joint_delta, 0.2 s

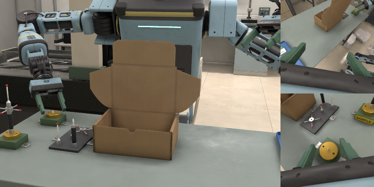R joints 92 90 -93 123 -102 14 -7, 462 -339 54, 62 49 -61, 63 -78 2, 65. L joints 31 57 43 132 -69 96 -21, 356 346 288, 45 -64 -63, -86 -50 -10, 110. Torso joints 395. Base. Camera 1568 142 452, -95 -15 -28, -15 99 1

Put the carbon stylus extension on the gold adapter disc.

R542458549503475638503500 L500500498499499499499500 B500500500
